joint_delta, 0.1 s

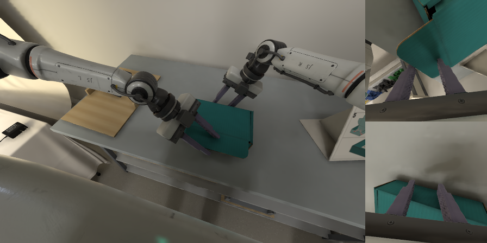R joints 89 11 -100 53 -68 68 39, 596 -11 52, 1 35 -94, -3 -94 -35, 51. L joints 97 48 -111 124 -81 30 132, 372 1 99, 5 -71 -70, 90 -27 34, 50. Torso joints 343. Base. Head 17 52. Camera 142 22 485, 59 18 -79, 29 -96 0

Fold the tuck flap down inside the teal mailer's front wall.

R500500500499500500499500 L492496504485511502483500 B500500500 E499500
